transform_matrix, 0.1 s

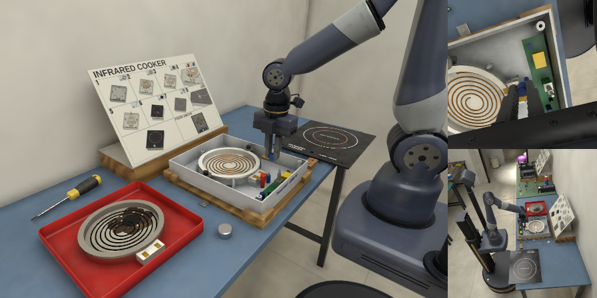R 378 90 97, 0 0 -100, -100 -1 0, 15. Base. Camera 41 719 466, 57 -69 -45, -77 -63 0
matrix: 0.007 -1.000 0.000 0.378 -1.000 -0.007 -0.004 0.090 0.004 0.000 -1.000 0.097; gripper: 0.015
base: 0.000 0.000 0.000

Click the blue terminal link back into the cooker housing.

matrix: 0.006 -1.000 -0.002 0.374 -1.000 -0.006 0.005 0.109 -0.005 0.002 -1.000 0.085; gripper: 0.000
